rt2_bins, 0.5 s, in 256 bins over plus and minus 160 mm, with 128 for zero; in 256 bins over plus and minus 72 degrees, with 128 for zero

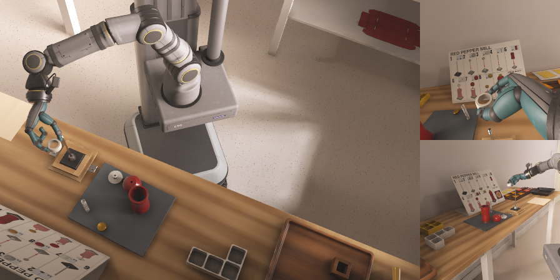R 305 -432 189, 71 41 -57, 50 -87 0, 19, tips 13 18 104, 13 61 105, 5 38 53. Base. Camera 918 -269 1265, -42 21 -88, 29 95 8

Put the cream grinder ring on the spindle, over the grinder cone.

0 105 142 126 129 128 128 242 128 128 128 128 128 128 128 128 128 128 128 128
